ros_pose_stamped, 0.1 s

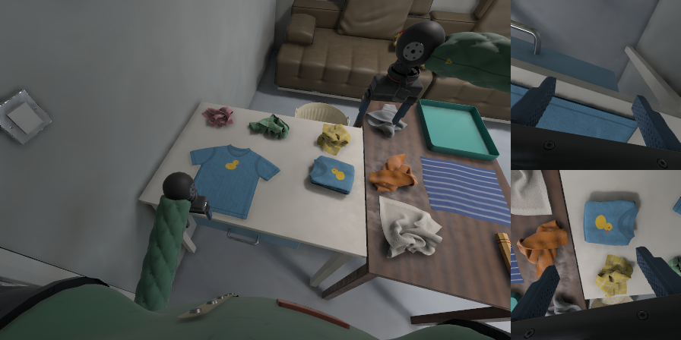R 680 -304 1120, 0 0 -100, 4 100 0, 91. L 464 254 809, 6 -1 -100, 4 100 -1, 90. Base. Head 6 53. Camera 133 3 1562, 59 6 -80, 10 -100 0
right_pose: {position: {x: 0.6801, y: -0.3037, z: 1.1204}, orientation: {x: -0.021, y: -1.000, z: 0.002, w: 0.002}}
right_gripper: {position: 0.0909}
left_pose: {position: {x: 0.4638, y: 0.2542, z: 0.8089}, orientation: {x: 0.021, y: 0.999, z: -0.004, w: 0.030}}
left_gripper: {position: 0.0900}
base: {forward: 0.0000, left: 0.0000, turn_left: 0.000}
head: {pan: 0.099, tilt: 0.929}

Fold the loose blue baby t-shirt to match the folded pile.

right_pose: {position: {x: 0.6928, y: -0.2583, z: 1.0967}, orientation: {x: -0.025, y: -1.000, z: 0.001, w: -0.002}}
right_gripper: {position: 0.0849}
left_pose: {position: {x: 0.4685, y: 0.2559, z: 0.8099}, orientation: {x: 0.025, y: 0.999, z: -0.003, w: 0.034}}
left_gripper: {position: 0.0870}
base: {forward: 0.0001, left: -0.0001, turn_left: 0.000}
